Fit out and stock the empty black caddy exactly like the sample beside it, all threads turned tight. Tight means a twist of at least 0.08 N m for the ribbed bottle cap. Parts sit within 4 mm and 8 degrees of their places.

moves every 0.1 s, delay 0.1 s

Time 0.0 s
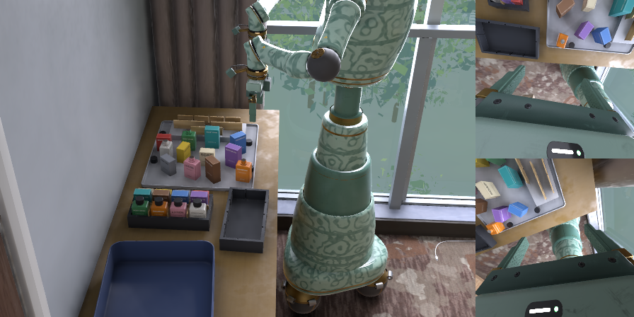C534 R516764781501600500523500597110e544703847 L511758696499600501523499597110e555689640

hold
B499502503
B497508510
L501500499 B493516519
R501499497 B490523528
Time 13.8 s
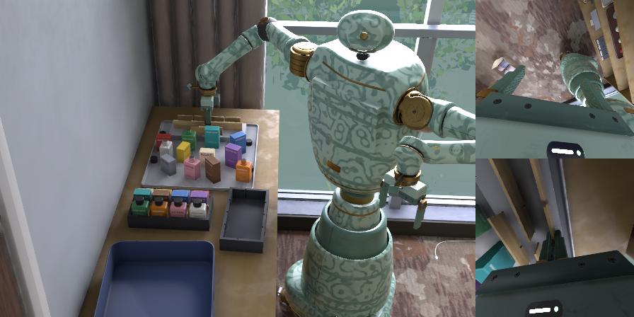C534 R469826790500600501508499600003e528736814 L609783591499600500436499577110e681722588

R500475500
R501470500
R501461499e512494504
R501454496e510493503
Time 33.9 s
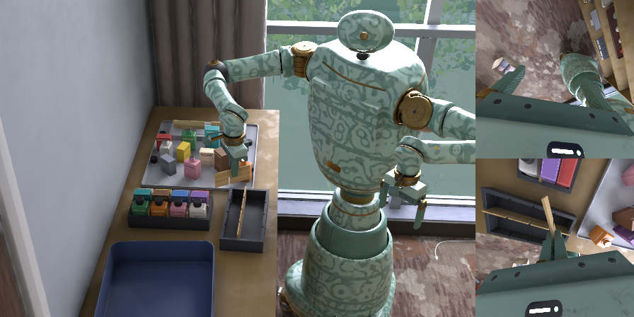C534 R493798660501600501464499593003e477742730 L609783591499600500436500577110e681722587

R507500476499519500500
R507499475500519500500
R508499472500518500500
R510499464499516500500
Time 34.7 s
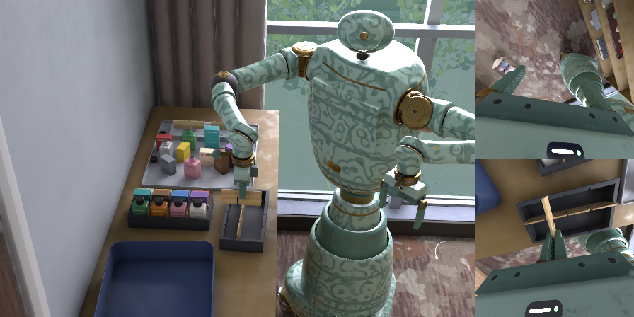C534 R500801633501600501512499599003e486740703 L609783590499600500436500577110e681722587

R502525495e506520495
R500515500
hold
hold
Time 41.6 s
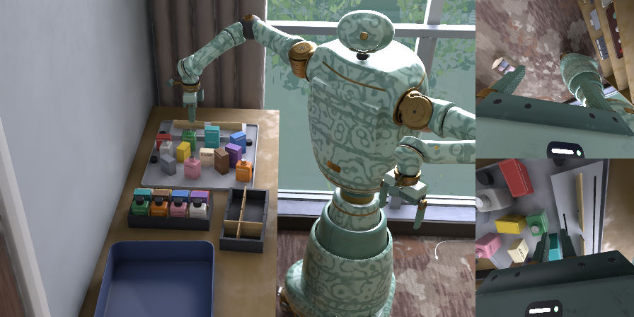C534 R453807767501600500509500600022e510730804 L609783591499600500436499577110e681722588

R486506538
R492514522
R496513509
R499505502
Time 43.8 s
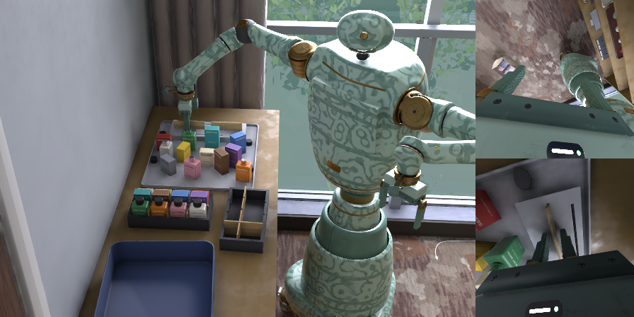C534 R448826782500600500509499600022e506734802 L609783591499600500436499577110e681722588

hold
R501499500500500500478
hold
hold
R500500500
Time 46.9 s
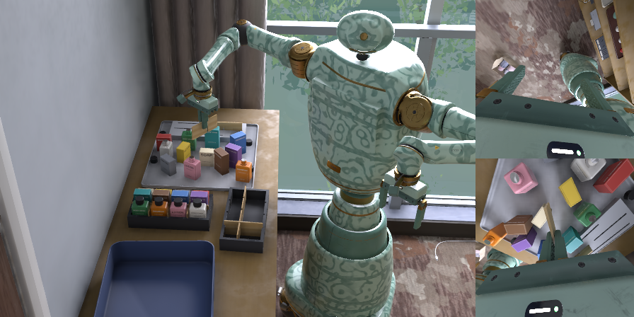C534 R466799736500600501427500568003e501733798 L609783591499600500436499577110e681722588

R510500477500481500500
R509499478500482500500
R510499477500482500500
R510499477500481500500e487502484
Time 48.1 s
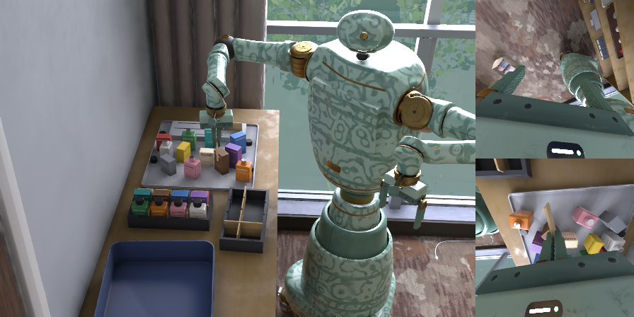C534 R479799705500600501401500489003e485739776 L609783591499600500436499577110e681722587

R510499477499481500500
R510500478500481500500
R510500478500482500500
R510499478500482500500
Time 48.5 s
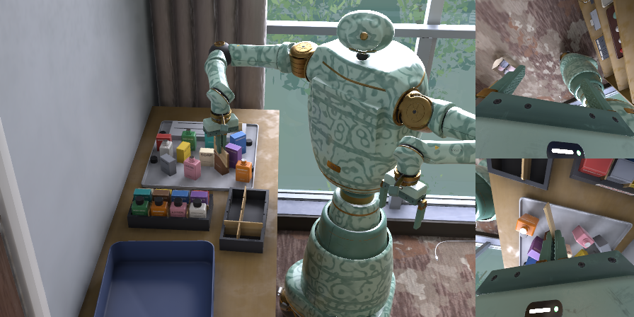C534 R483799694500600501409500458003e481742765 L609783591499600500436500577110e681722588

R510499477500481500500
R510499477500481500500
R510499477500482500500
R510499478500482500500
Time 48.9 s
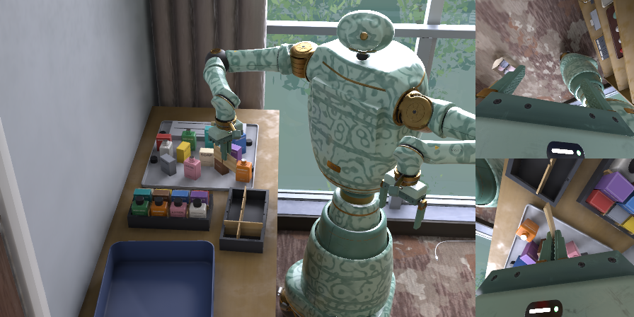C534 R487799684500600501425501434003e478744754 L609783591499600500436500577110e681722588

R510499478499481500500
R510499477499481500500
R510500478500482500500
R510500477500482500500
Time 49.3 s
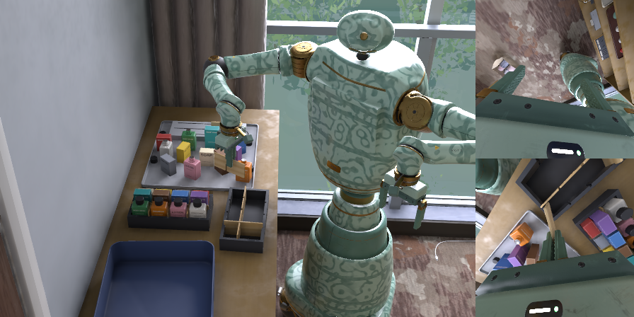C534 R491799675500600500444500417003e477745746 L609783591499600500436500577110e681722587

R510499477500482500500
R511499476500481500500
R512499473499482500500
R515499465499484500500
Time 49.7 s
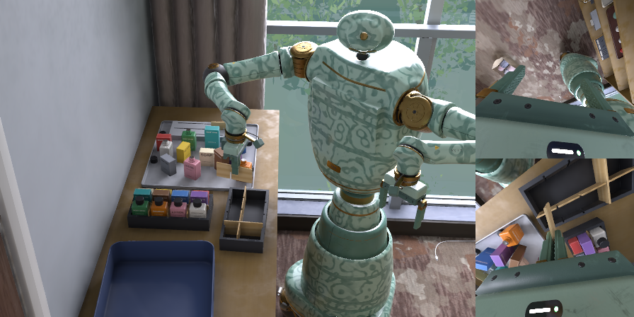C534 R495799664501600501470501405003e478747734 L609783591499600500436500577110e681722587

R517501459500488500500
R516511462500494501500
R513522470499498501500
R508527484
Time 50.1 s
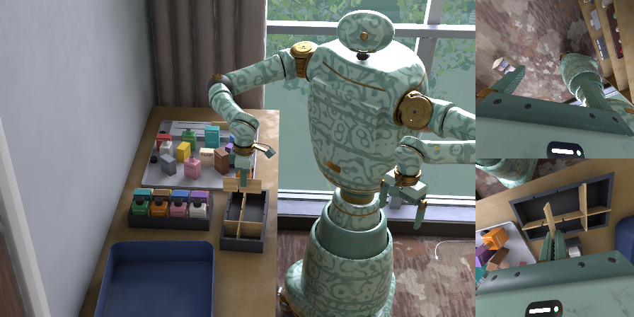C534 R502801648500600501488501401003e482749717 L609783590499600500436500577110e681722587

R503525495
R500515500
hold
hold
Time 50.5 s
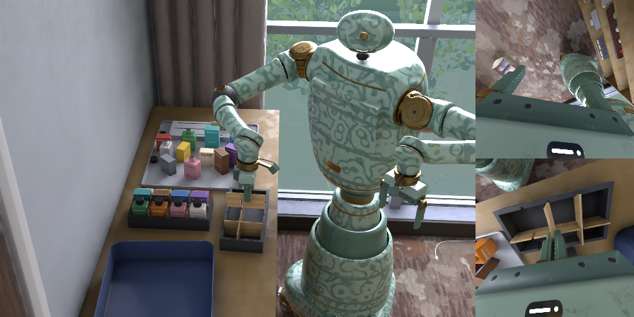C534 R504811644500600500488500401003e485756713 L609783591499600500436499577110e681722588

hold
hold
hold
R500499501
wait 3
R501503500
R501507501
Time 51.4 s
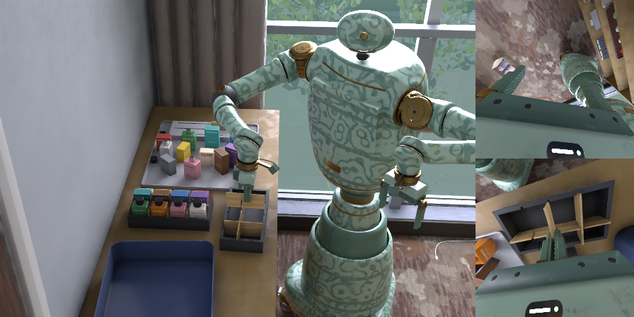C534 R504811644500600500488500401003e485756713 L609783591499600500436499577110e681722588

R501509501
R500509500
R500508500
R500507500
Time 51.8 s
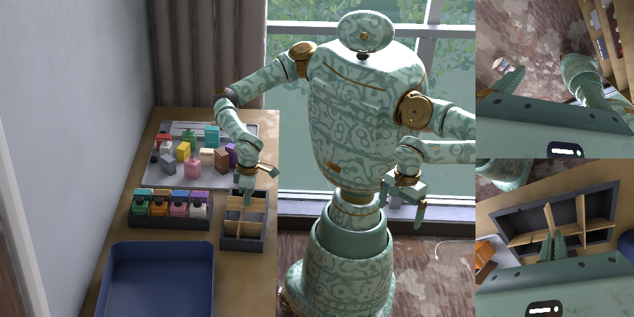C534 R504815644500600500488500401003e486759713 L609783591499600500436499577110e681722588

R500505501
R501504501
hold
R500501500
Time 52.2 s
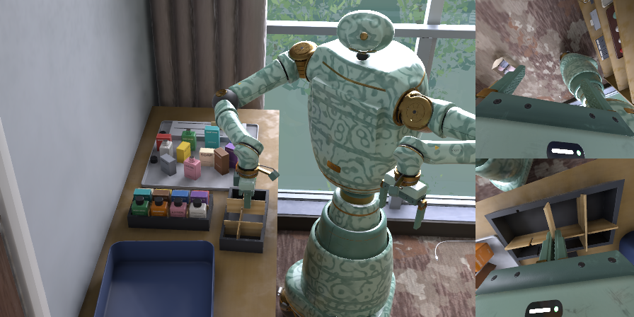C534 R504817644500600500488500401003e486760714 L609783591499600500436499577110e681722588

hold
hold
R500503501
R500508501
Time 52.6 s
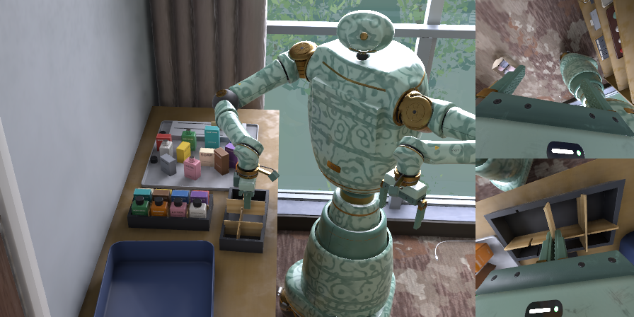C534 R504817644500600500488500401003e486760714 L609783591499600500436499577110e681722588

R500512500
R501514500
R500514500
R500513501
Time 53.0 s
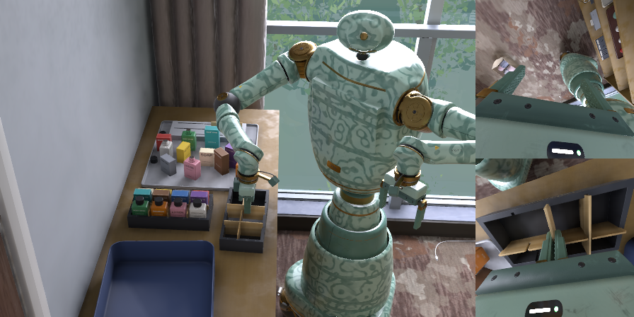C534 R504824644500600500488500401003e488764714 L609783591499600500436499577110e681722588

R500510501500500499500
R500506500
R500503500
hold
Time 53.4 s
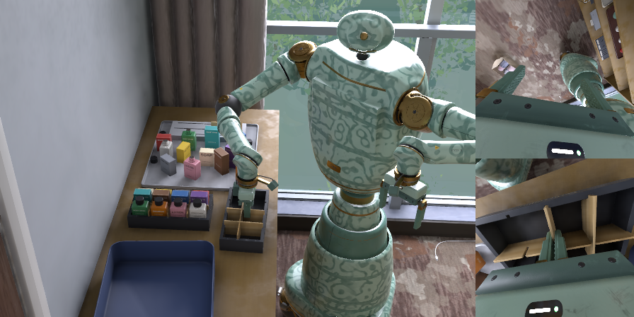C534 R504826644501600500488501401003e488766714 L609783591499600500436499577110e681722588

hold
R500500500
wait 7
R500500500500500500511
hold
hold
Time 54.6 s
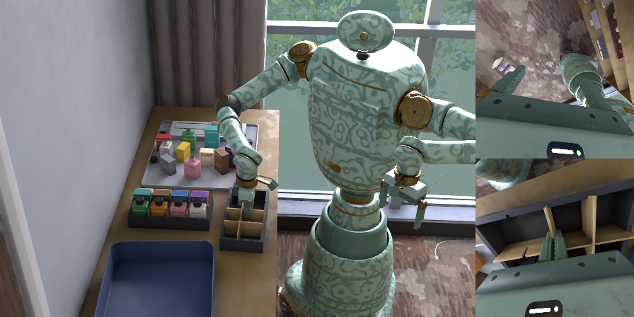C534 R504826644501600501488501401014e488766714 L609783591499600500436499577110e681722588

hold
R501497501
R501488501
R500478501
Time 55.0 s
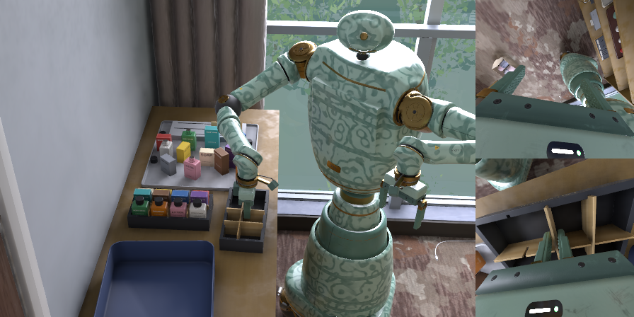C534 R504825644501600501488501401014e488765714 L609783591499600500436499577110e681722588

R499467503
R498462509
R495468524
R492480539500500500508
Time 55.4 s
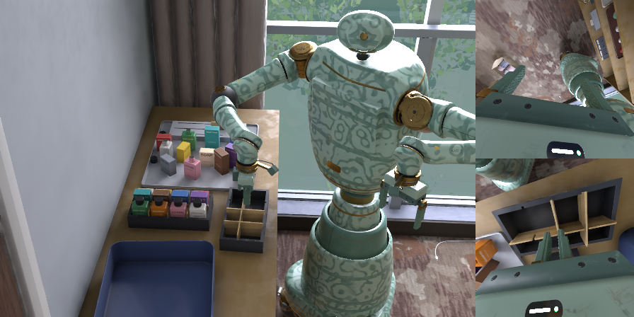C534 R503811647501600500488500401014e485758715 L609783590499600500436499577110e681722588

R489492549
R487498555501500500500
R487500556
R488500556
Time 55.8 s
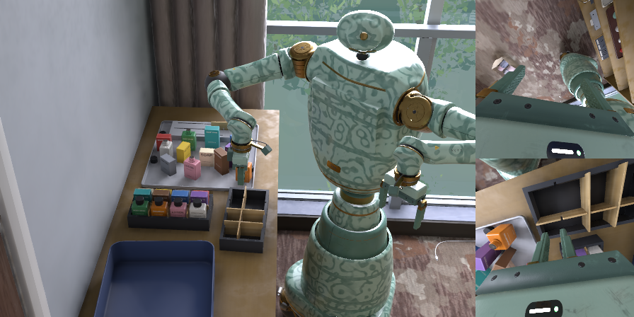C534 R498808668500600500488500401022e479753735 L609783591499600500436499577110e681722588

R489501556501499500500
R489501556
R490501556
R490500557
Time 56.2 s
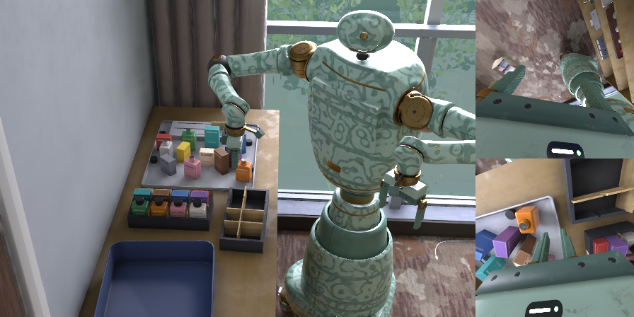C534 R494808692500600500489500401022e481750760 L609783591499600500436499577110e681722588

R491500556501499500500
R492500555
R493500557
R495500557
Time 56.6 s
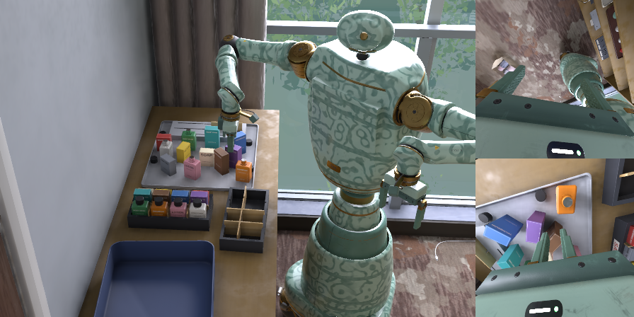C534 R490808720500600500490500401022e495739791 L609783591499600500436499577110e681722588

R496500556500499500500
R496500555
R497500556501499499500
R498500556
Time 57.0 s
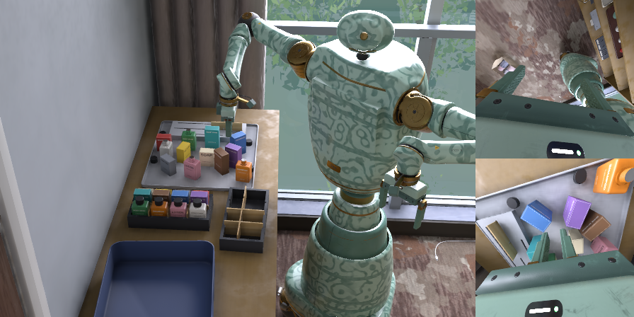C534 R489808742500600500490500400022e509727803 L609783591499600500436499577110e681722588

R498500556e543477520
R498500556
R498500554500499500500
R498502548
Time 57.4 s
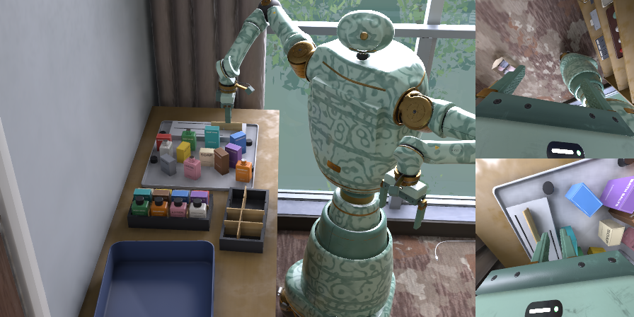C534 R489808766501600500491500400022e527716812 L609783591499600500436499577110e681722588

R499509532
R500514517e503505502
R500510507e499506501
Re499502500
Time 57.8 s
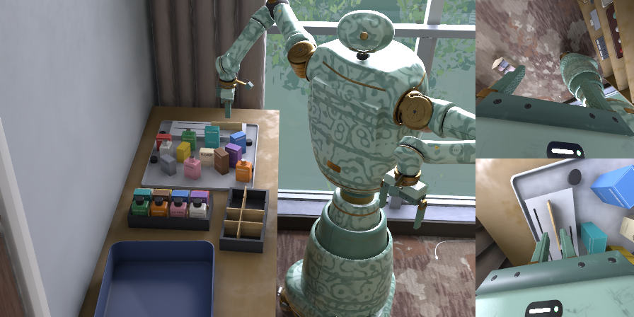C534 R488812778501600500492500400022e535714814 L609783591499600500436499577110e681722588

hold
hold
hold
R500501500
R500509499
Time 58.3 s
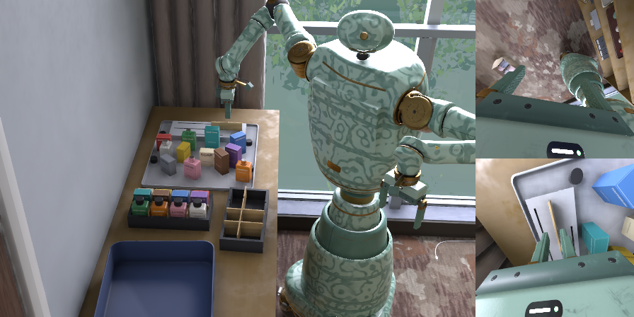C534 R488812779501600500492500400022e535715814 L609783591499600500436499577110e681722587

R500517499
R500520499
R500521499
R501520499
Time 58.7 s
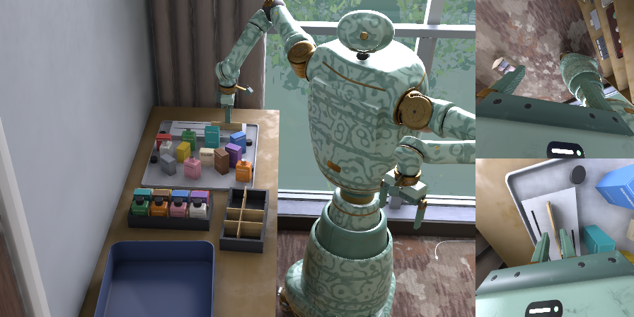C534 R488820778501600500491500400022e530718813 L609783591499600500436499577110e681722588

R501517500e493511499
R500509500e497507500
R500502500
hold
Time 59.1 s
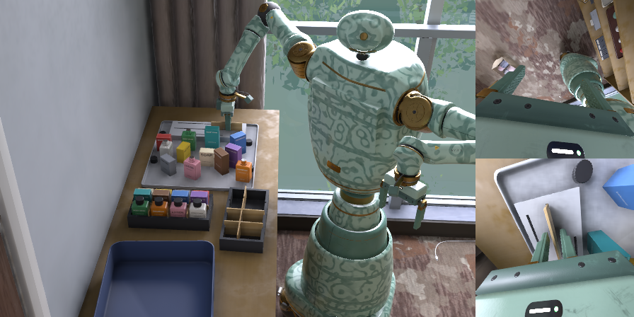C534 R488826778501600500491500400022e528721813 L609783591499600500436499577110e681722588

hold
R500500500500500500478
hold
hold
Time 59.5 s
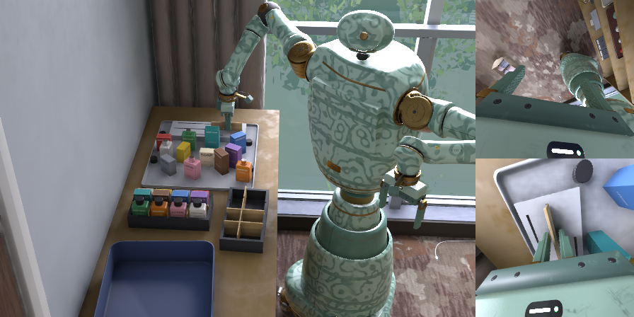C534 R489826778501600500492500400004e527721813 L609783591499600500436499577110e681722588

hold
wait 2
R500498500
R500490500
R500481500
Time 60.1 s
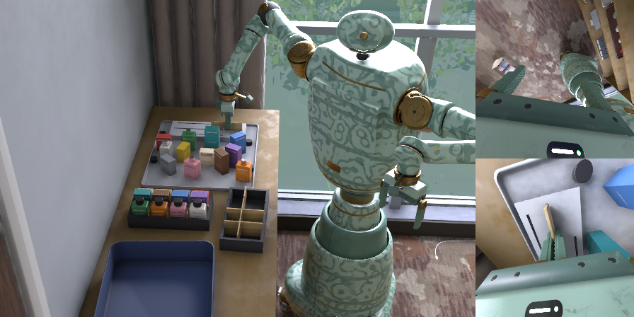C534 R488824778501600500491500400003e528720813 L609783591499600500436499577110e681722588

R501474500
R501469500
R500461498e519486502
R500456492e517486501
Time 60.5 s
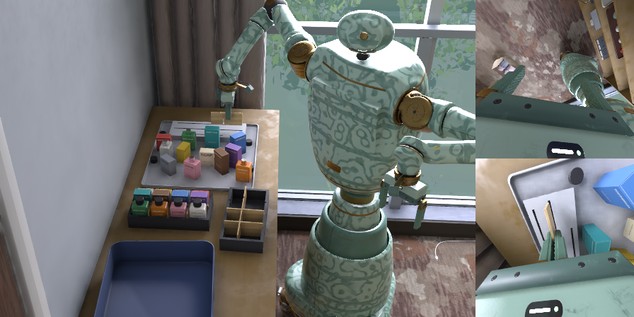C534 R488810778500600500492500400003e535714814 L609783591499600500436499577110e681722587

R500465476e501490498
R500480460e481498494
R500492450e467508491
R500498446500501500500e460515489
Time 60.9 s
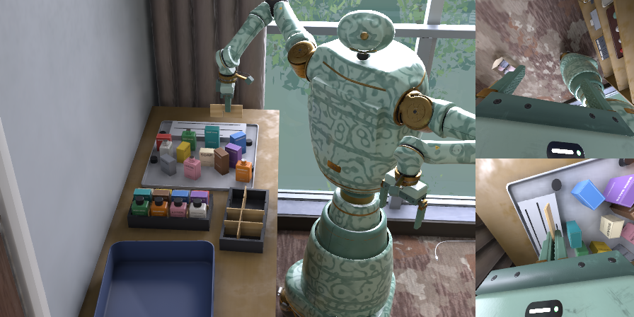C534 R488800765501600501492501400003e534712813 L609783591499600500436499577110e681722587

R500500445e455521484
R501501444e454527482
R502501443499501500500
R503500444
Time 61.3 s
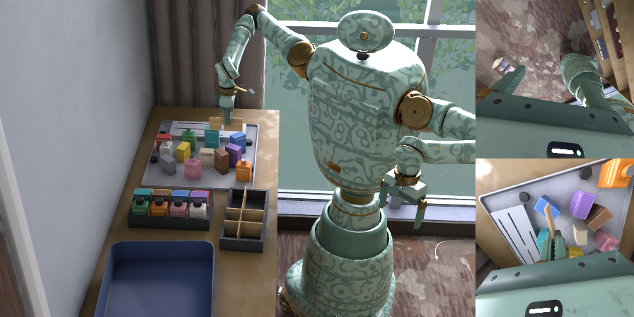C534 R488800738501600501491501400003e509725803 L609783591499600500436500577110e681722588

R506500445
R507500444
R509500444499501500500
R511500445
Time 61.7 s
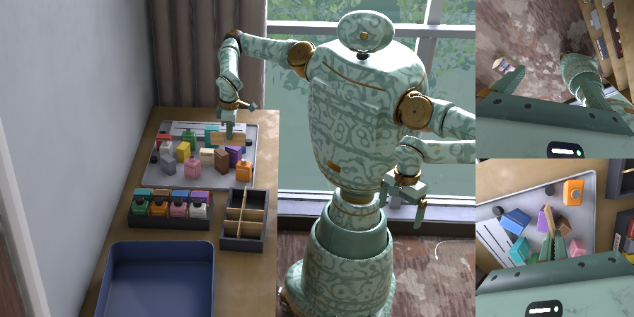C534 R491800713501600501490501401003e491744785 L609783591499600500436500577110e681722588

R513500445500501501500e473525442
R515500445e478519439
R516500447499501500500
R518500447
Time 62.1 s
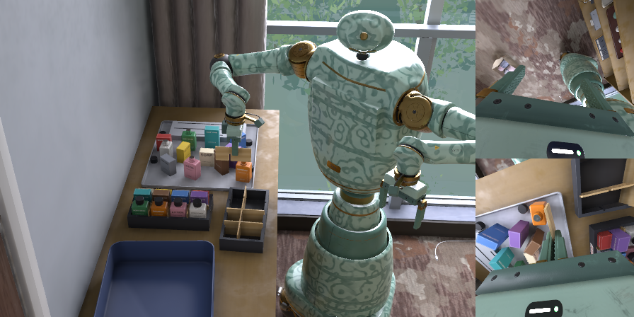C534 R495800692500600501489502401003e483752765 L609783591499600500436500577110e681722587

R518500448
R518501448500501500500
R517507451
R514514458
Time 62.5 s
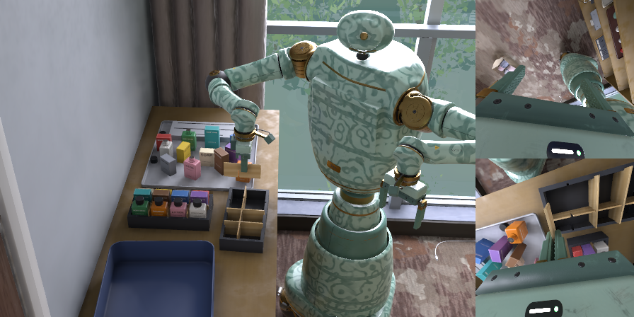C534 R503802667500600502488502401003e480756733 L609783590499600500436500577110e681722587

R509520474
R504523489e509522493
R501515498
hold
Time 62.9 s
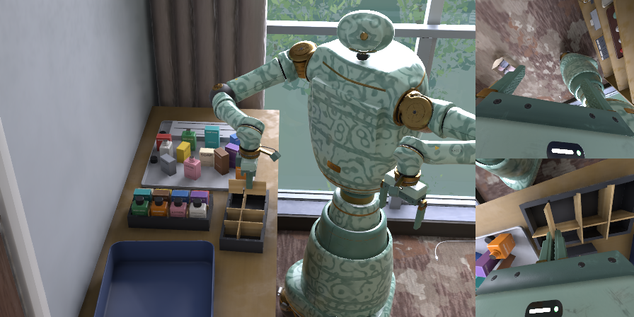C534 R506810659501600502488502401003e483761726 L609783591499600500436499577110e681722587

R500500501
hold
R500501501
R501504500
R501507500
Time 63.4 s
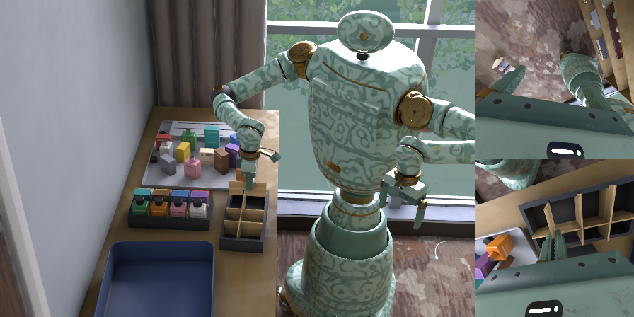C534 R506810659500600501488501401003e483763727 L609783591499600500436499577110e681722588

R501508500
R500508500
R500508501
R500508501
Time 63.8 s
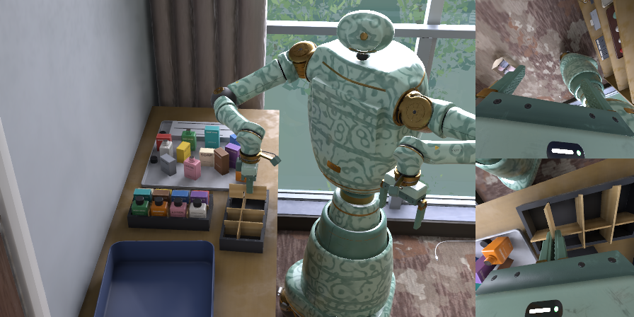C534 R506814659500600501488501401003e484765727 L609783591499600500436499577110e681722588

R500506500
R500504500
R500502500
hold
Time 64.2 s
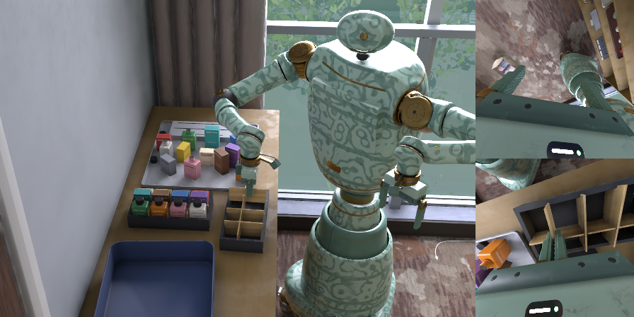C534 R506817659500600501488501401003e485767727 L609783591499600500436499577110e681722588

hold
R501504500
R501508501
R500512501
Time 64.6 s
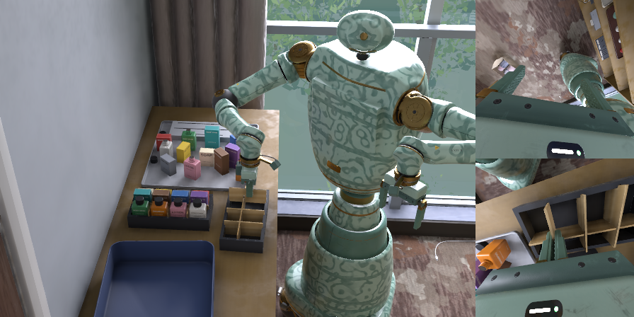C534 R506818659500600501488501401003e486768728 L609783591499600500436499577110e681722588

R500514500
R500514500
R500513500
R500510500
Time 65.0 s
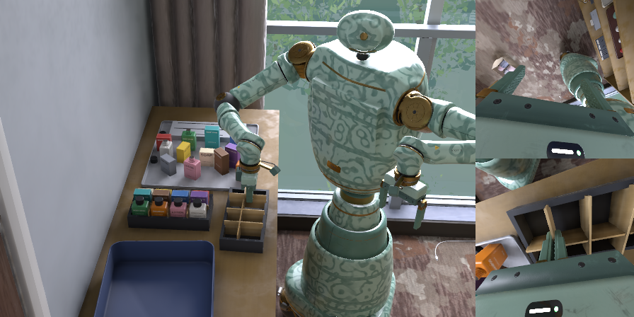C534 R506824659501600501487501401003e487771728 L609783591499600500436499577110e681722588

R500506500
hold
R501502500
hold
hold
R500500500
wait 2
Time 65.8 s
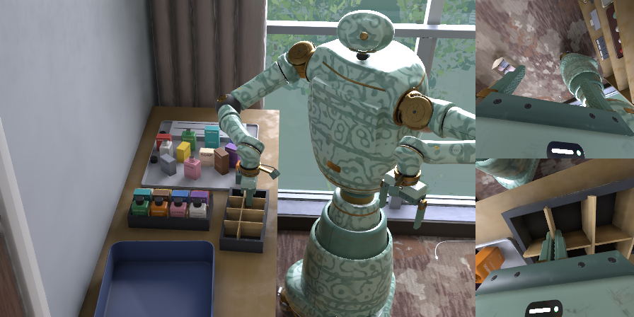C534 R506826659501600501488501401003e488773728 L609783591499600500436499577110e681722588

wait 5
R500500500500500500511
hold
hold
hold
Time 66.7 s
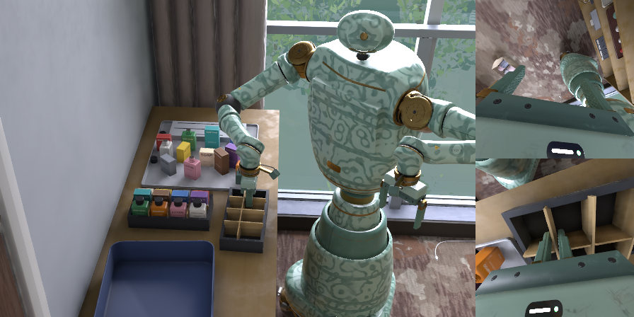C534 R506826659501600501488501401014e488773728 L609783591499600500436499577110e681722588

R501497501
R501489501
R500479501
R497468503
